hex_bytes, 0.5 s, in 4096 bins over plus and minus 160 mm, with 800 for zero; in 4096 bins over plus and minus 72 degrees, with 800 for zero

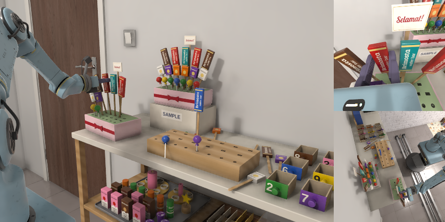R -254 173 1202, 70 0 71, 70 -19 -69, 31. Base. Camera 391, 0 25 97, 100 -1 0

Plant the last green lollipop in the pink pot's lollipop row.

7FD8037CC8008008005AF800800800
